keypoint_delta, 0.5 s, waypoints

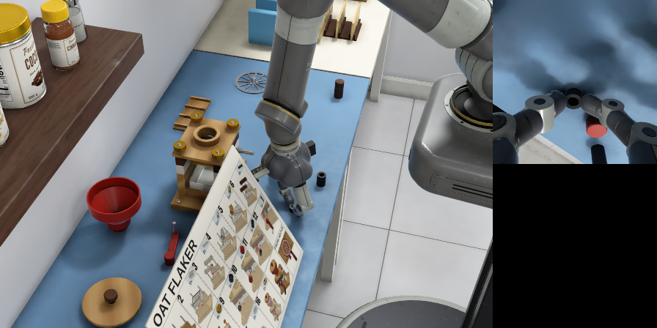R 97 1074 1054, 12 99 7, -48 0 88, 14, tips 0 -21 176, 30 119 162, 0 16 178, -30 119 162. Base. Camera 1098, 0 67 74, 100 1 0

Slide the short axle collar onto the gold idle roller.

R500501500493500512506500488t500507498i500491507m500491497r500491507 B500500500
